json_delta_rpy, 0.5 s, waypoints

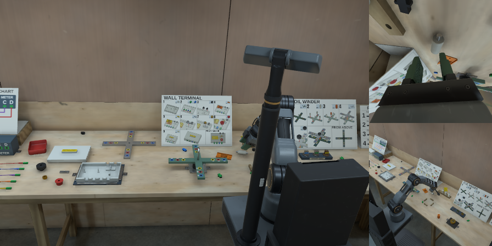R 615 -52 67, 35 36 -87, -94 11 -33, 39. Base. Camera -862 573 978, 88 -16 -45, -17 -99 4

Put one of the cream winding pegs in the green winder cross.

{"arm": {"position": {"x": -1.0, "y": -1.5, "z": 1.2}, "rotation": {"roll": 14.8, "pitch": 16.9, "yaw": -10.1}}}
